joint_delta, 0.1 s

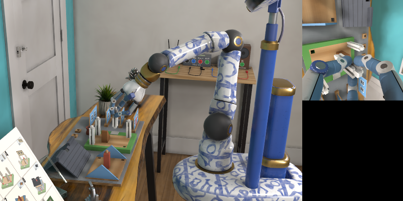R joints -57 -23 -35 126 -39 41 79, 460 51 178, 62 2 -78, 64 -59 49, 14, tips 0 -10 146, 9 6 146, -22 13 144. Torso joints 521. Base. Camera 316 1500 753, 1 -94 -34, -100 -2 3

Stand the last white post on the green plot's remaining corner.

R543474549589463464557486t500501500i497502499m506497498 B500500500
